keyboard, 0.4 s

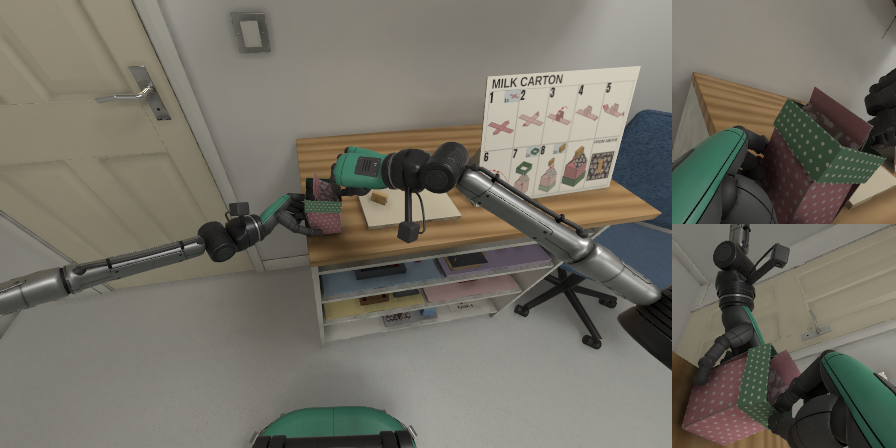R 12 337 398, -21 81 54, -94 -32 11, 0, tips 17 41 124, 19 51 126, 6 45 62, -10 43 56, -22 42 51. L -40 419 397, 91 40 5, -2 16 -99, 45, tips 15 -7 124, 15 -91 126, 7 -43 70, -10 -41 62, -21 -40 56. Base. Head -2 41. Camera 449, 0 74 67, 100 0 0

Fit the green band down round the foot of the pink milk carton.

R> a4 l8 L> x1
